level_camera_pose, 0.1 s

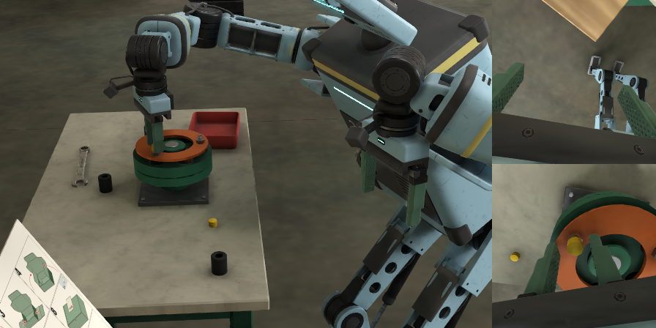R -212 670 1481, 0 100 1, -43 -1 90, 36. L 216 567 1021, 0 100 0, -43 0 90, 110. Base. Camera 817, -1 44 90, 100 2 0
R447667620500600501457499590036 L554642505500600500457500590110 B500500500

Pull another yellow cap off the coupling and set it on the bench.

R447669620500600501457499590036
